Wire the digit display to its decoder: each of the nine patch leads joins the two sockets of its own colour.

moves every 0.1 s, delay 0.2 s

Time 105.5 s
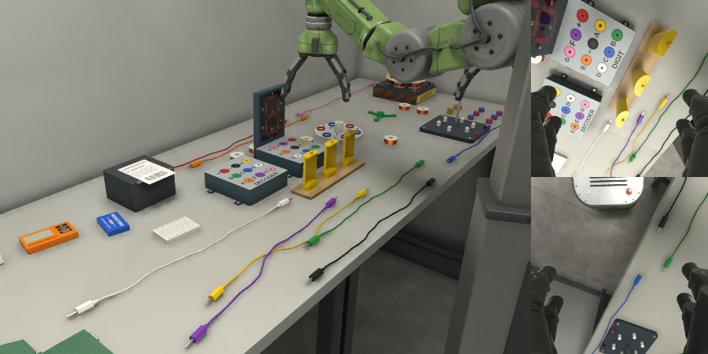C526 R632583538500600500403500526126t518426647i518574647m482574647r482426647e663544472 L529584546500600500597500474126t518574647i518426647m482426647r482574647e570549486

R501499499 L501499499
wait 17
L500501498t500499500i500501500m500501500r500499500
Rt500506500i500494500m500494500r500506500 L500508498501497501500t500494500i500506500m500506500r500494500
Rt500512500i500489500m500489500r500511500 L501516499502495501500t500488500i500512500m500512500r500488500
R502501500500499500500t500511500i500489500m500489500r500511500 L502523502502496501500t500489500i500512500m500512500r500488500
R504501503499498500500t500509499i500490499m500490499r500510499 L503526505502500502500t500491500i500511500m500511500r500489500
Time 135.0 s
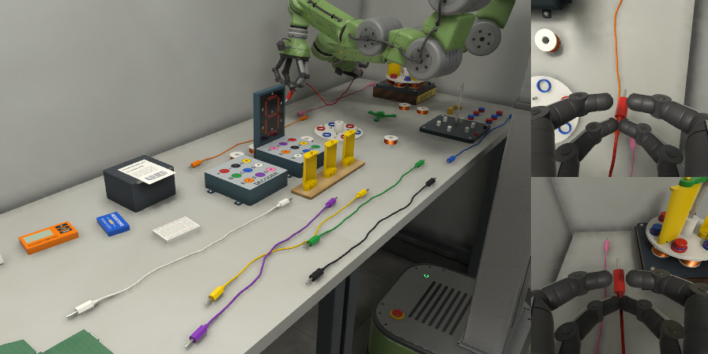C526 R585612715557548566576500435012t518486631i518514630m482506643r482494643e620572643 L519606638486598484424500565012t518514631i518486630m482492645r482506644e574558588

R501499499
hold
hold
hold
R501510499
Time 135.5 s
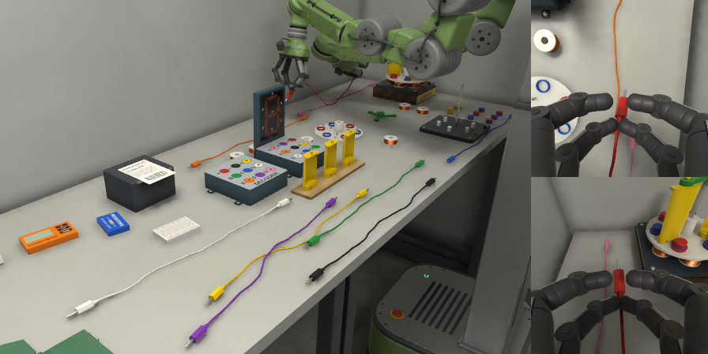C526 R585612714557548566576500435012t518486631i518514630m482506643r482494643e620572643 L518606638486598484424500565012t518514631i518486630m482492645r482506644e574558588

R501521499
R501526499500499500500
R501526500500499501500
R501522500
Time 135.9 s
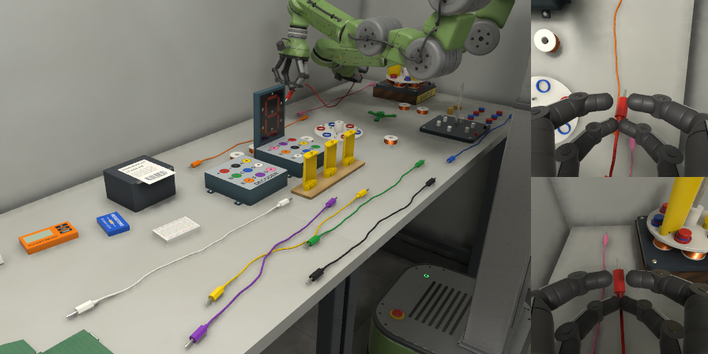C526 R585618714557548566576500435012t518486631i518514630m482506643r482494643e619574644 L518606638486598484424500565012t518514631i518486630m482492645r482506644e574558588

R501517499
R501512499
R501509499
R501504499
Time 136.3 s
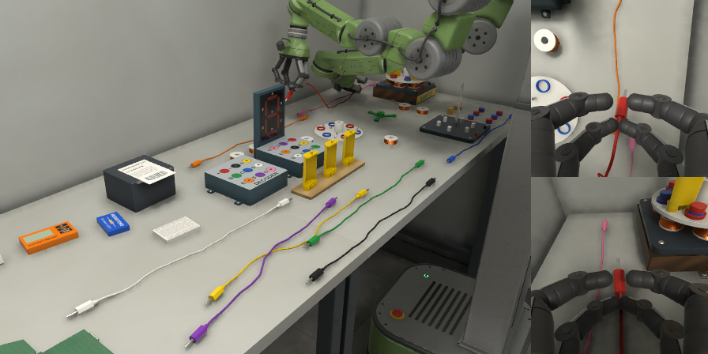C526 R585628714557549566576500435012t518486631i518514630m482506643r482494643e618578644 L518606638486598484424500565012t518514631i518486630m482492645r482506644e574558588

hold
hold
hold
hold
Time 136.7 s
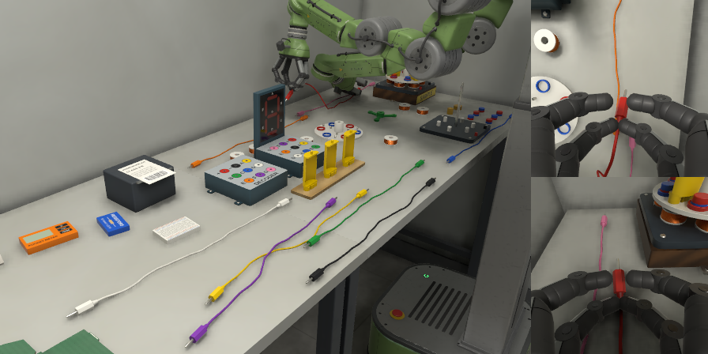C526 R585629714557549567576500435012t518486631i518514630m482506643r482494643e618579644 L518606638486598484424500565012t518514631i518486630m482492645r482506644e574558588

hold
Rm500514504r500486504
Rm500519504r500481504
Rm500519504r500481504
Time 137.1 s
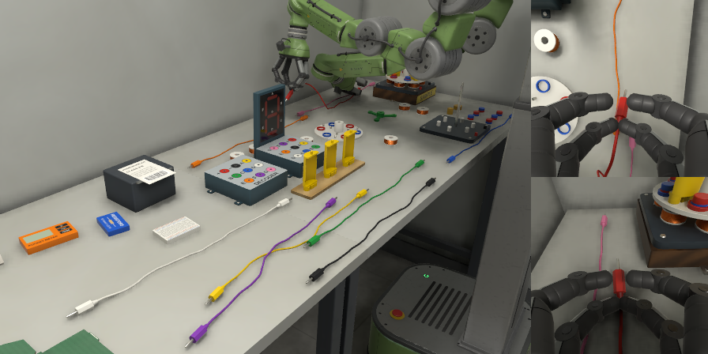C526 R585629714557549567576500435012t518486631i518514630m482507643r482493643e618579644 L518606638486598484424500565012t518514631i518486630m482492645r482506644e574558588

hold
Rm500505500r500495500
hold
hold
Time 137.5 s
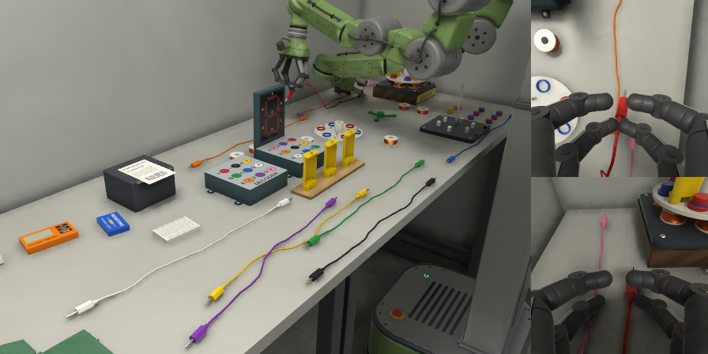C526 R585629714557549567576500435011t518487631i518514630m482525647r482475647e618579644 L518606638486598484424500565012t518514631i518486630m482492645r482506644e574558588

hold
hold
R501491500
R501481500
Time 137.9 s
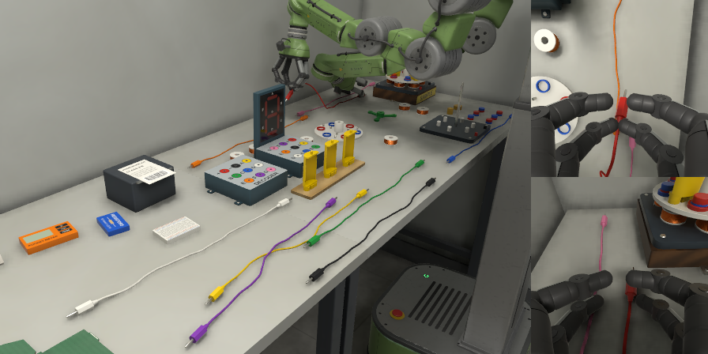C526 R585629714557549567576500435011t518486631i518514630m482526646r482474646e618579644 L518606638486598484424500565012t518514631i518486630m482492645r482506644e574558588

R501476499
R501478499
R500486499
R500495500500501499500
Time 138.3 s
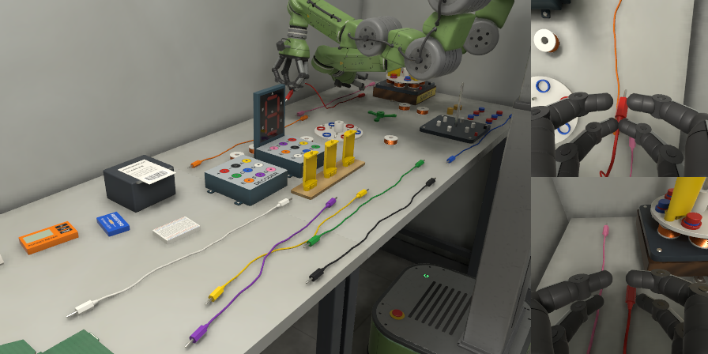C526 R585622714556549567576500435011t518486631i518514630m482526646r482474646e620577644 L518606638486598484424500565012t518514631i518486630m482492645r482506644e574558588

hold
hold
hold
hold
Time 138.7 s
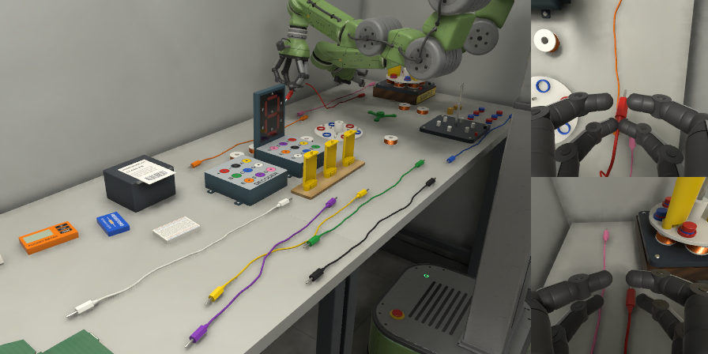C526 R584620715557549566576499435011t518486631i518514630m482526646r482474646e619575644 L518606638486598484424500565012t518514631i518486630m482492645r482506644e574558588

Rm500490500r500510500
hold
R501499499m500492500
hold
hold
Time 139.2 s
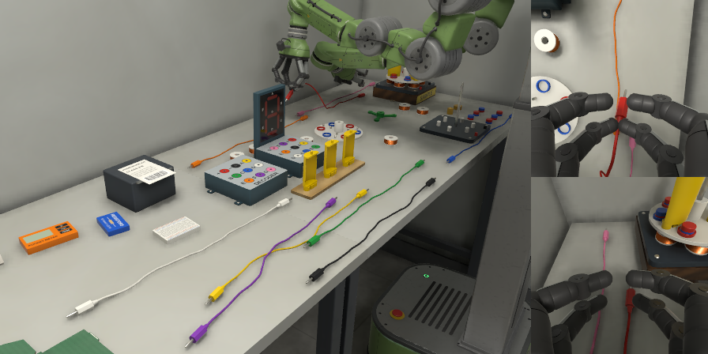C526 R585620715557548566576499435011t518486631i518514630m482518647r482482647e619575644 L518606638486598484424500565012t518514631i518486630m482492645r482506644e574558588

hold
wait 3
R506508498501505500500
R510517497501510501500
R509519497500509501500
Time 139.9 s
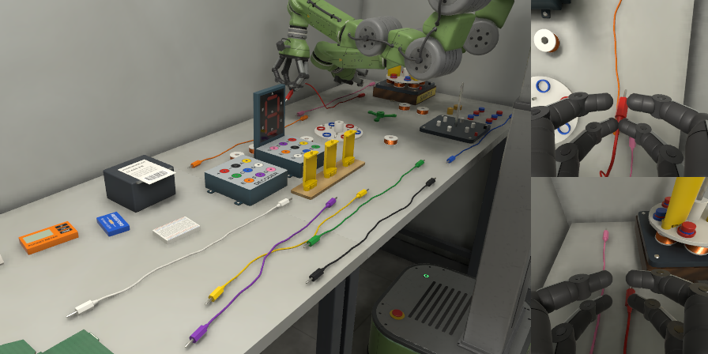C526 R585620715557548566576499435011t518486631i518514630m482516647r482484646e619575644 L518606638486598484424500565012t518514631i518486630m482492645r482506644e574558588

R505517497500506500500
R502514497500503500500
R501512497
R500506498500500501500
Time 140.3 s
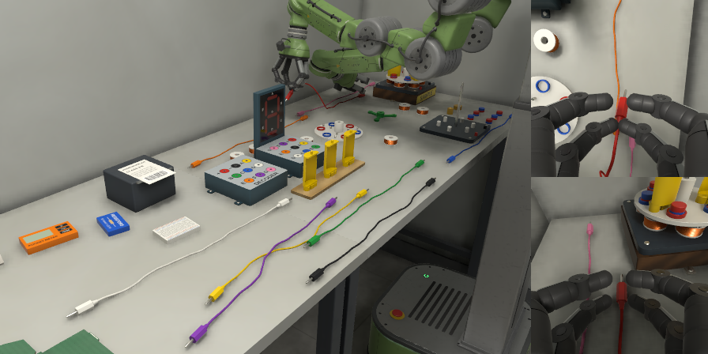C526 R588628713565548559567500426011t518486631i518514630m482516647r482484646e615576647 L518606638486598484424500565012t518514631i518486630m482492645r482506644e574558588

hold
R501499499
hold
Rm500492500r500510499
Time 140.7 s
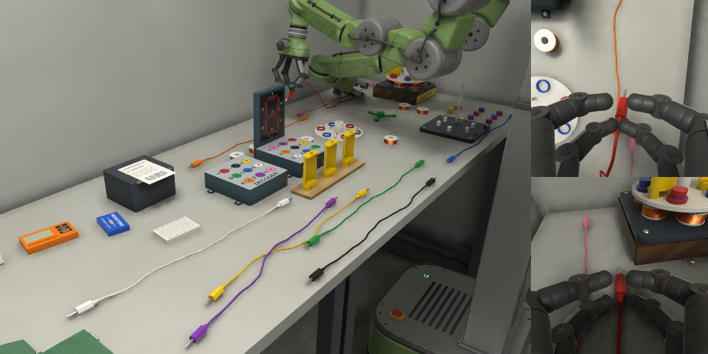C526 R588631713565548558567501425011t518486631i518514630m482516647r482484646e614576647 L518606638486598484424500565012t518514631i518486630m482492645r482506644e574558588

Rm500483494r500517494
hold
hold
hold
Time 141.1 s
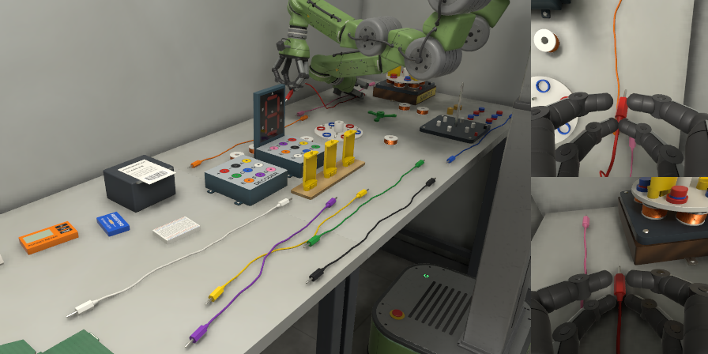C526 R588631713565548558567501425011t518486631i518514630m482508645r482493644e614576647 L518606638486598484424500565012t518514631i518486630m482492645r482506644e574558588

hold
hold
hold
hold
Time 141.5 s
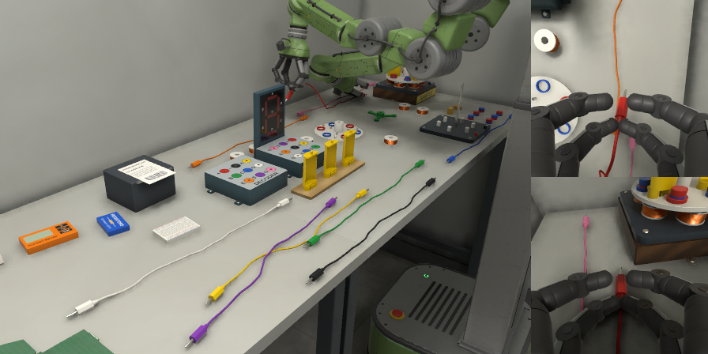C526 R588631713565548558567501425012t518486631i518514630m482507644r482494644e614576647 L518606638486598484424500565012t518514631i518486630m482492645r482506644e574558588

hold
R501496499499501502500
R501492499498501504500 L501499497
R499486495497501508500 L502496491502498501500
R495481490496501513500 L504492483503496503500
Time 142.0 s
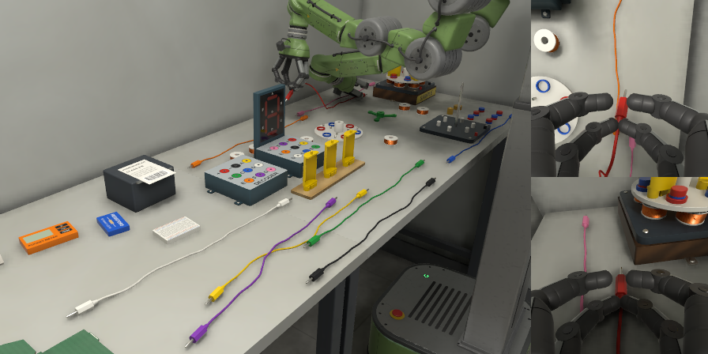C526 R588631713565549558566501425012t518486631i518514630m482507644r482494644e615576647 L518606638486598484424500565012t518514631i518486630m482492645r482506644e574558588

R489483481495499514500 L506488470504494505500
R484489474496497513500 L506485459506491506500
R479495469497495513500e503500493 L507483452507489506500e521515463
R476498467497494513500e502497493 L508481448508489507500e522520463
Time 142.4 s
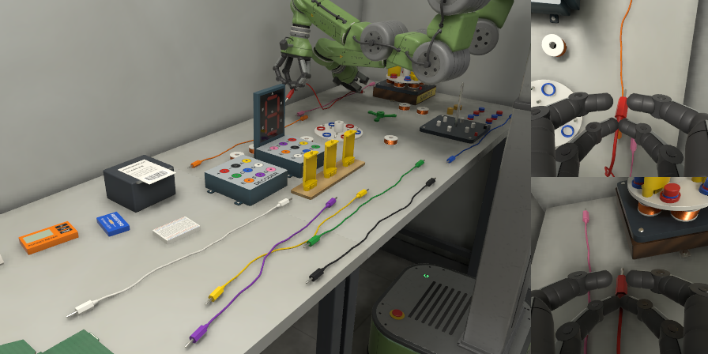C526 R585625708556563554566507425012t518486631i518514630m482507644r482494644e621576644 L519603631483598487421494561012t518514631i518486630m482492645r482506644e578561581

R475499466498493512500 L508481447508488507500
R475499465498493512500 L508481447507488507500
R477499464497495512500 L506482449507489506500
R479498463496497512500 L503485450508490505500
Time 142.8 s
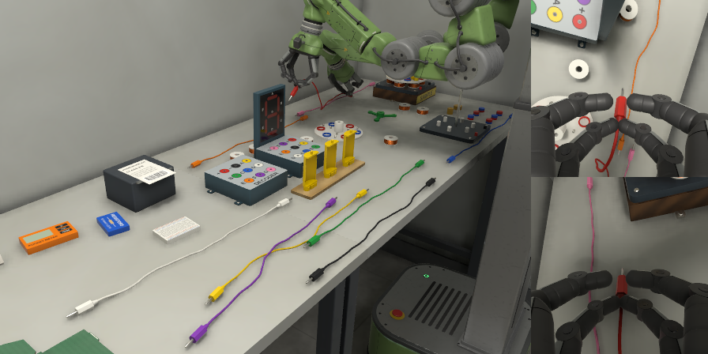C526 R573624695538574556570517430012t518486631i518514630m482507644r482494644e624576637 L522596609474597497414479546012t518514631i518486630m482492644r482506644e589568563

R482495460495501511500 L496489454509493503500
R486491456493505509500 L489493457509496501500
R490489453492509508500 L483497461509499499500
R492487450491511507500 L479499464510501497500
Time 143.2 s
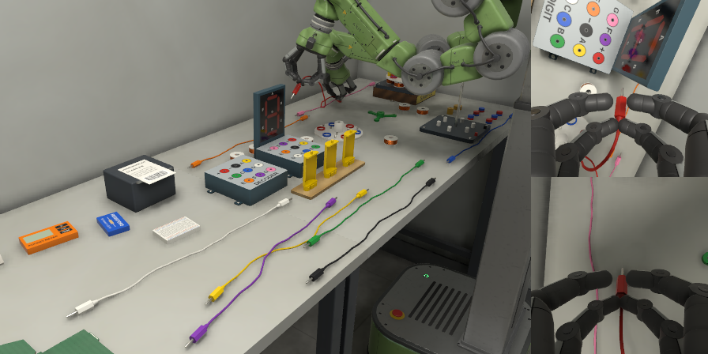C526 R563623678522582553568526432012t518486631i518514630m482507644r482494644e625578631 L522589588467594506410467530012t518514631i518486630m482492644r482506644e597574552

R494486449490513506500 L477500465510502496500
R495486448489514506500e493480491 L477500465511502497500
R495486448490513506500e495477490 L477500465511502497500e472506489
R495486448490513506500 L477501465510502497500
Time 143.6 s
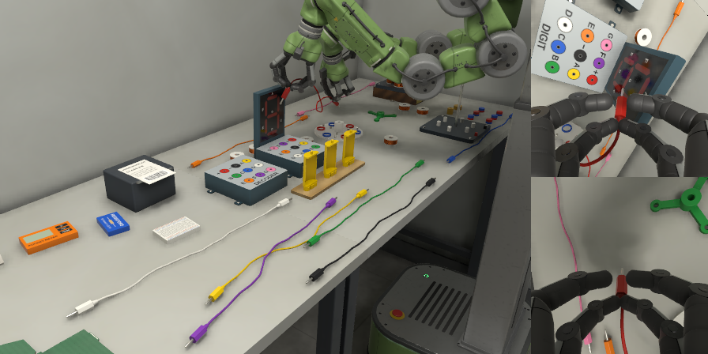C526 R558617653519591537552523418012t518486631i518514630m482507644r482494644e622571625 L511588571472593522409467525012t518514631i518486630m482492644r482506644e590574547

R495486448489514506500 L477501466510502497500
R494485449489514506500 L478500467511502497500
R494485449490513507500 L478500466510501497500
R493485450491511508500 L478500464509500496500
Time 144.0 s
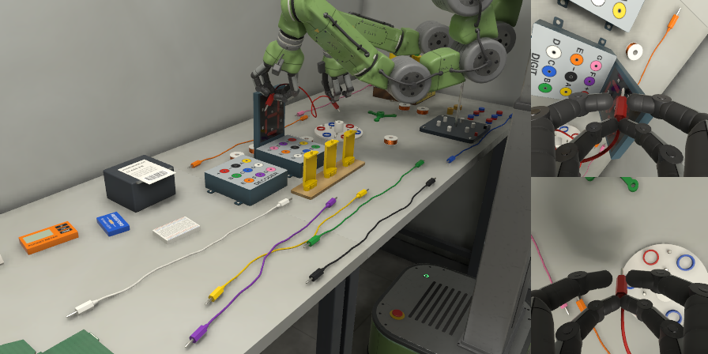C526 R555612630516597520533514407012t518486631i518514630m482507644r482494644e621566621 L501589556478590538408468522012t518514631i518486630m482492644r482506644e578574540

R491483452492509511500 L479501461506498494500
R488482455493507513500m500492496 L480502459504495491500
R486481458495504516500m500488494 L480502457501493489500e470470477
R484481459497502518500m500483491e499512491 L480503455498491487500e468466477
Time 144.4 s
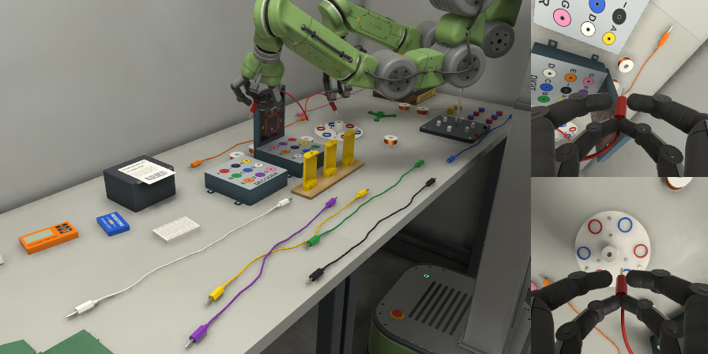C526 R551606610506599508518507402012t518486631i518514630m482507644r482494644e620567617 L492590542484586549406472519012t518514631i518486630m482492644r482506644e568568533

R483481460497501519500m500487493 L481504454497490485500
R481482462497501519500m500491495 L482505457497490485500
R479492469497501518500m500493496 L484511469498490488500
R477502476497501517500 L485517483498491490500
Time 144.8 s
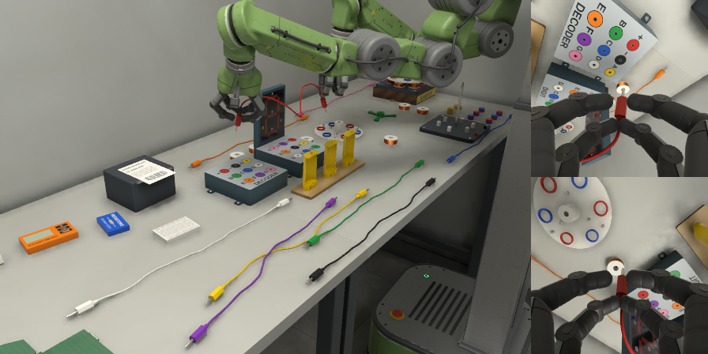C526 R542598592481598503512506401012t518486631i518514630m482506644r482493644e620572610 L482591523497588548401492507012t518514631i518486630m482492644r482506644e554554522

R477516486497502513500 L489525500500493493500
R476525495497502510500m500493497 L493529514501495496500
R479530499498501506500 L497531520
R483529501498501504500 L499528519500498500500
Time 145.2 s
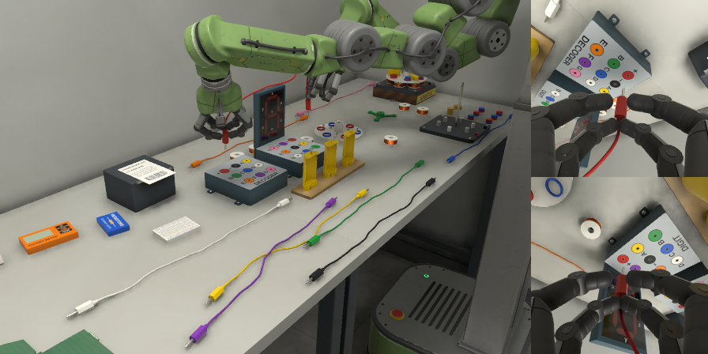C526 R531599581459591501509505401012t518486631i518514630m482506644r482493644e620580605 L476599514505587548400508496012t518514631i518486630m482492644r482506644e543551516

R491518502 L501517512
L501505504
R502500501
R502500501
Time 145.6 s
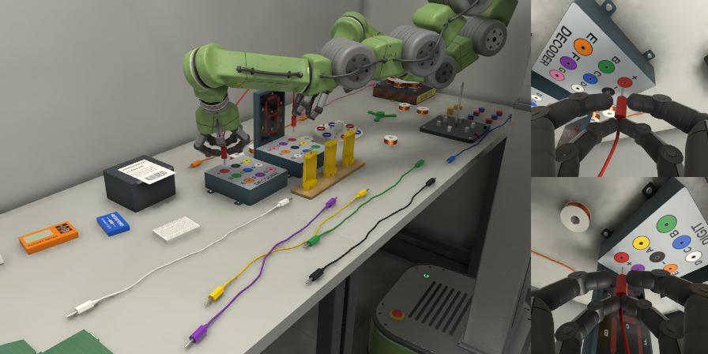C526 R523610580453589499507503400012t518486631i518514630m482506644r482493644e619585606 L474610521505587549401510492012t518514631i518486630m482492644r482506644e543560519

hold
hold
R501500502 L502499501
R501500502 L503498501
